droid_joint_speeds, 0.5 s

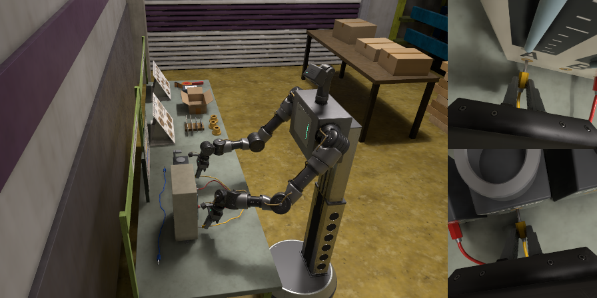R joints 33 2 -2 60 -10 -76 10, 673 -258 53, 29 0 -96, 0 -100 0, 17. L joints 39 14 -37 63 -40 -59 71, 669 192 54, 43 0 -90, 1 -100 0, 17. Torso joints 941. Base. Camera 826 1585 1429, -14 -83 -54, -99 16 2

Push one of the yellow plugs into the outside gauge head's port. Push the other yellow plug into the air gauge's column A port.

[0.11, 0.00, -0.02, -0.19, 0.02, 0.09, -0.01, 0.92, 0.08, -0.04, -0.03, -0.17, 0.06, 0.07, -0.07, 0.92, 0.000, 0.000, 0.000, 0.000]
